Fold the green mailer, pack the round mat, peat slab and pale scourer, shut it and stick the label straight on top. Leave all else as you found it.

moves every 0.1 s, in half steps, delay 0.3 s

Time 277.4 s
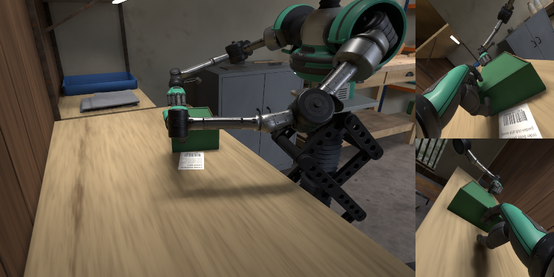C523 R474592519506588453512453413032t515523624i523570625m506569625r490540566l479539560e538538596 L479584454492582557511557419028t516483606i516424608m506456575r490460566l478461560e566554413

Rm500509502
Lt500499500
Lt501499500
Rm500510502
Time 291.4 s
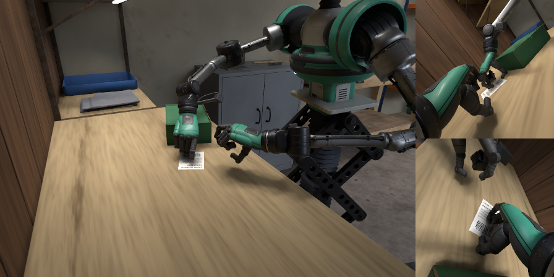C523 R489603445500600497502497400028t516517607i516576608m506543574r490540566l478539560e525533542 L511589428441575530567566466028t516483607i516424608m506456575r490460566l478461560e640561399

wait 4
R505498496t500502499
hold
R505496496
R506494495
R506492495
Rt499503498
R508492497
R504496502t500499500
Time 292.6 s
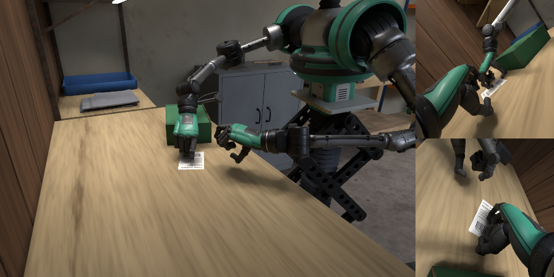C523 R489602444500600497502497400029t517516607i516576608m506543574r490540566l478539560e525533541 L511589428441575530567566466028t516483607i516424608m506456575r490460566l478461560e640561399

hold
hold
hold
hold
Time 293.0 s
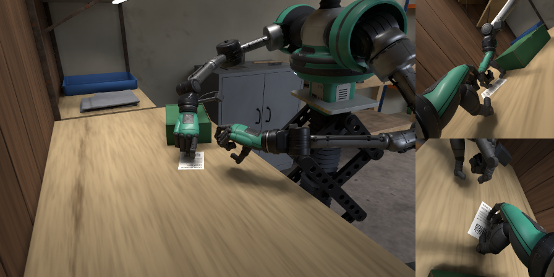C523 R489601443500600497503497400026t516519606i516576608m506543574r490540566l478539560e525533541 L511589427440575530567567467028t516483607i516424608m506456575r490460566l478461560e640561399

R514496509497500500500t500502500i500499500e499498506
R523494517t500504500i500495499m500500499r500500499l501500499
R529496521t500501500i500498500m500500501r500499500l501500500
R529502515498500501500t500503499i500497499m501500500r500500499
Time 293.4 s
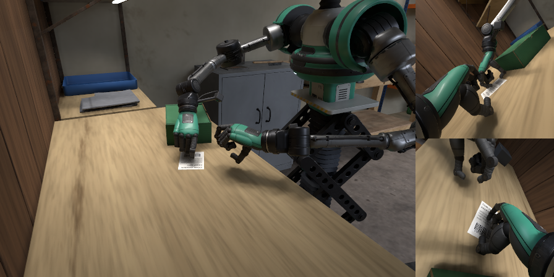C523 R489601444500600497502497400027t516518606i516576608m506543574r490540566l478539560e525533541 L511589428441575530567567467028t516483607i516424608m506456575r490460566l478461560e640561399

R526508511t501509498i501492498m500500498r500501498l500500498
R519508505t500499500i500499500m500500501r500501500l500499500
R511508501t501503500i501496500m500500499r500500499l500500499
R506506498t500496501i499504501m500500501r500500502l500500501
